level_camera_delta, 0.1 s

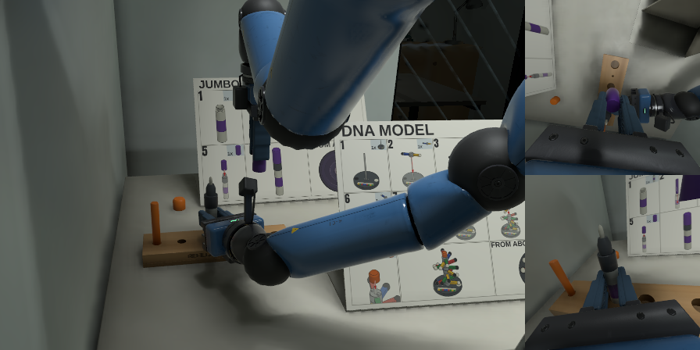R -84 398 817, -46 14 88, 89 0 46, 20. L 1 273 836, 0 100 0, 19 0 -98, 24. Base. Camera 469, 1 36 93, 100 -2 0

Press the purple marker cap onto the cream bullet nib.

R499500500500500500490 L456500492500500500477 B500500500
